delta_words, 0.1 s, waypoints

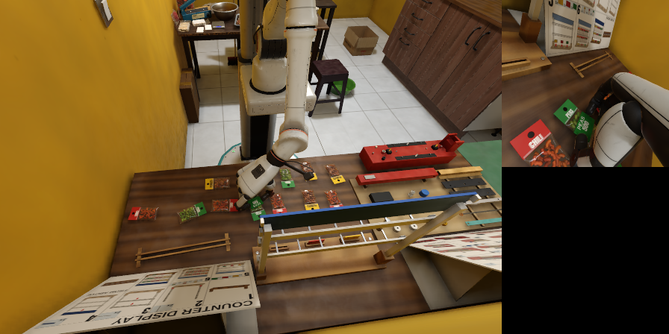R 19 730 393, -2 100 -1, -87 -2 -50, 26, tips 24 33 155, 24 96 157, 9 63 97, -14 58 86, -30 57 78. Base. Camera 743, 1 79 61, 100 -1 0

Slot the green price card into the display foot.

R right 0 tipaway 1 open 3t500497500i500503500r500500500l501500500 B501501500
